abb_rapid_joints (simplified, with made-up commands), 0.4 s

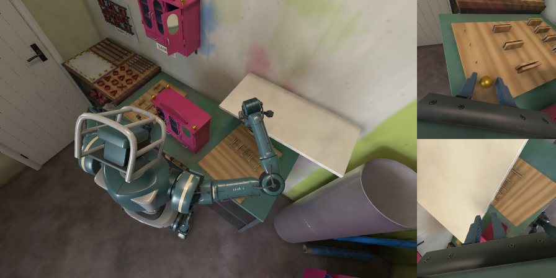R joints 119 66 -88 103 94 -96 -79, 473 -338 466, 42 0 -91, -82 -44 -37, 22. L joints 69 48 -118 98 17 -77 -49, 484 368 34, 54 55 -64, 71 -70 0, 42. Torso joints 495. Base. Camera -138 -344 1234, 48 16 -86, 36 -93 3
T_ROB_R: MoveAbsJ [119.4,66.2,-87.5,103.4,93.7,-96.1,-78.8], v10, fine, tool0;
T_ROB_R: g_MoveTo 22.3;
T_ROB_L: MoveAbsJ [69.4,48.2,-118.0,98.4,16.6,-77.5,-49.0], v10, fine, tool0;
T_ROB_L: g_MoveTo 42.0;
Set_torso [494.7];
Set_base [0.0,0.0,0.0];

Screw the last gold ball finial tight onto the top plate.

T_ROB_L: MoveAbsJ [69.3,48.2,-118.0,98.5,16.6,-77.6,-48.9], v10, fine, tool0;
T_ROB_L: g_MoveTo 20.5;
Set_base [0.0,-0.1,0.0];
